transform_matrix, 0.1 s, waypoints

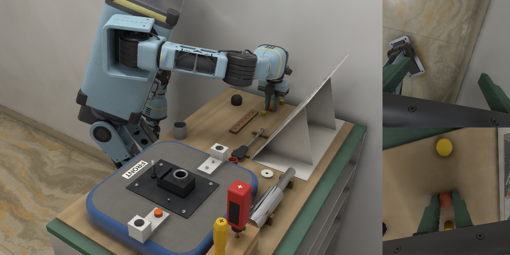R 531 -31 864, 1 0 -100, 86 -51 0, 21. L -24 279 340, -4 9 -100, 50 87 6, 110. Base. Camera 313 -1421 1648, -6 84 -54, 100 7 0
right matrix: 0.509 0.861 0.007 0.531 0.861 -0.509 0.002 -0.031 0.005 0.005 -1.000 0.864; gripper: 0.021
left matrix: -0.866 0.498 -0.042 -0.024 0.493 0.865 0.090 0.279 0.081 0.057 -0.995 0.340; gripper: 0.110
base: 0.000 0.000 0.000

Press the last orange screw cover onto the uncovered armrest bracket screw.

right matrix: 0.508 0.861 -0.004 0.528 0.861 -0.508 -0.007 -0.038 -0.008 0.000 -1.000 0.882; gripper: 0.000
left matrix: -0.864 0.502 -0.031 -0.024 0.497 0.863 0.091 0.279 0.073 0.063 -0.995 0.340
